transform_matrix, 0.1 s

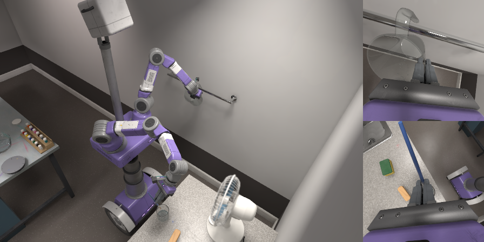R 535 -260 230, -19 -51 -84, -94 34 1, 7. L 208 559 245, -8 59 -81, 99 10 -2, 7. Camera 1015 -709 1378, -44 59 -68, 79 62 2
right matrix: -0.280 -0.941 -0.190 0.535 -0.788 0.339 -0.515 -0.260 0.549 0.006 -0.836 0.230; gripper: 0.007
left matrix: -0.071 0.995 -0.075 0.208 0.803 0.102 0.587 0.559 0.591 -0.019 -0.806 0.245; gripper: 0.007

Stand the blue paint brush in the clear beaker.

right matrix: -0.280 -0.941 -0.190 0.535 -0.788 0.338 -0.515 -0.260 0.549 0.006 -0.836 0.230; gripper: 0.000
left matrix: -0.071 0.995 -0.075 0.209 0.799 0.102 0.593 0.560 0.597 -0.018 -0.802 0.243; gripper: 0.000
